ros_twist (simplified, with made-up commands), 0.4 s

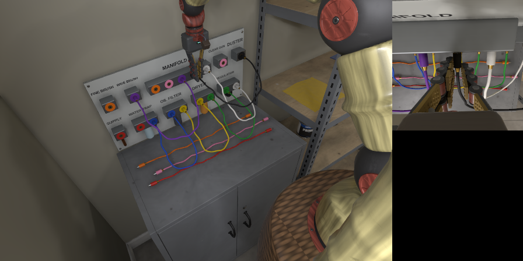R 765 47 298, 8 1 -100, 16 -99 0, 12. Base. Camera -45 309 781, 71 -19 -68, -36 -93 -11

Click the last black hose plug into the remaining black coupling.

twist: {linear: {x: 0.024, y: 0.003, z: 0.008}, angular: {x: 0.01, y: -0.06, z: 0.00}}
gripper: {position: 0.000}
cmd_vel: {linear: {x: -0.001, y: 0.000}, angular: {z: 0.000}}
